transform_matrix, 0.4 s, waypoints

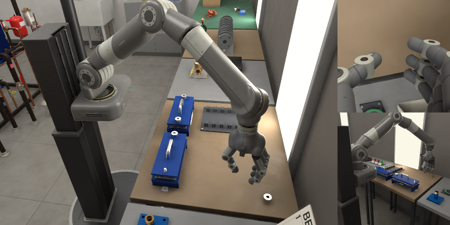R 646 -313 947, 6 -2 -100, 93 -35 6, 40, tips 0 -32 176, 30 30 178, 0 31 178, -30 30 178. Base. Camera 483 -961 1647, -11 81 -58, 99 9 -5
matrix: 0.351 0.935 0.057 0.646 0.936 -0.351 -0.018 -0.313 0.003 0.059 -0.998 0.947; gripper: 0.040; thumb: 0.000 -0.032 0.176; index: 0.030 0.030 0.178; middle: 0.000 0.031 0.178; ring: -0.030 0.030 0.178
base: 0.000 0.000 0.000

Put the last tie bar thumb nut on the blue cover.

matrix: 0.245 0.967 0.075 0.723 0.970 -0.244 -0.022 -0.374 -0.003 0.079 -0.997 0.936; ring: -0.030 0.031 0.178
